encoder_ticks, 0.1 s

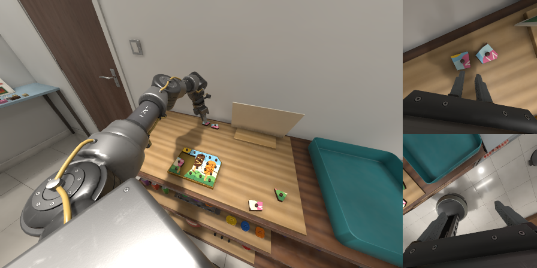R joints -17 138 27 111 -73 43 137, 421 -426 321, 0 0 -100, 0 -100 0, 110. L joints 98 37 -123 37 -60 30 -99, 693 527 72, 26 -9 -96, -31 -95 1, 24. Torso joints 660. Base. Head 41 39. Camera 115 56 567, 59 50 -64, 65 -76 0
1857,3615,2361,3310,1217,2532,3602,110,3159,2469,650,2465,1370,2392,922,24,660,0,0,2048,2511,2497

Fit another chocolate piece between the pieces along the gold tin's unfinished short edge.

1858,3615,2361,3310,1217,2533,3602,110,3114,2402,618,2311,1409,2444,1002,24,660,0,0,2048,2510,2497
